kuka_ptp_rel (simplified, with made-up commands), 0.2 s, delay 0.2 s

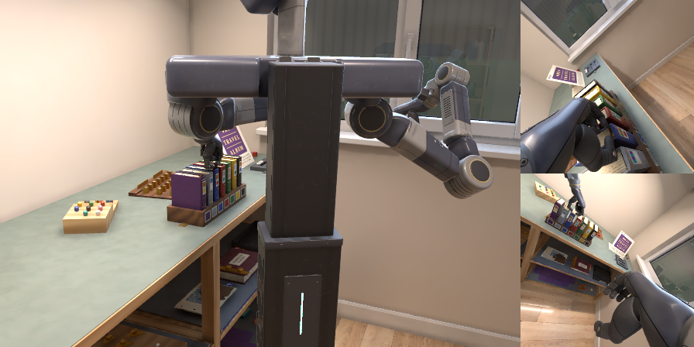R joints 99 63 -43 107 99 -104 -37, 324 -415 290, 14 0 -99, 78 62 11, 50, tips 15 14 124, 21 79 125, 4 79 125, -13 80 122, -27 82 109. L joints -51 90 98 107 -50 -82 -92, 495 149 159, 0 1 -100, -86 51 1, 9, tips 17 -30 107, 18 -63 108, 6 -44 74, -10 -40 66, -22 -39 60. Torso joints 633. Base. Camera -1059 224 590, 95 -14 -28, -14 -99 2

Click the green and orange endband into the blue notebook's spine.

R: PTP_REL {A1 -0.08, A2 0.19, A3 0.12, A4 -0.06, A5 0.13, A6 -0.04, A7 0.14}
R: GRIP(49.9)
L: PTP_REL {A1 0.07, A2 0.66, A3 0.25, A4 0.02, A5 -0.53, A6 0.34, A7 -0.26}
L: GRIP(2.1)
L: SET_thumb({thumb_x 0.5, thumb_y -2.7, thumb_z 0.1})
L: SET_index({index_x -0.5, index_y 2.7, index_z 0.1})
SET_torso({t1 -1.1})
